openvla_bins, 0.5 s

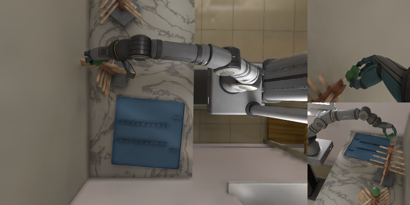R -210 -160 664, -39 -4 92, -92 -3 -39, 28, tips 11 19 106, 23 68 106, 3 50 100. Base. Camera 1106, 3 3 -100

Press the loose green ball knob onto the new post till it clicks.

164 172 177 128 157 133 40 128 128 128 128 128 128 128 128 128 128 128 128
